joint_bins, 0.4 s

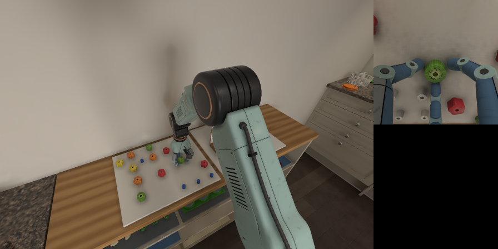R joints 3 34 100 1 41 -64, 504 -29 25, -1 1 -100, 51 86 0, 43, tips 0 -29 147, 25 14 147, -26 15 146. Torso joints 308. Base. Head -27 39. Camera 46 171 662, 69 -35 -63, -45 -89 0

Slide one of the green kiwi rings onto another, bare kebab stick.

128 128 128 128 128 128 52 128 135 128 122 125 128 132 126 128 128 128 128 128 128 128
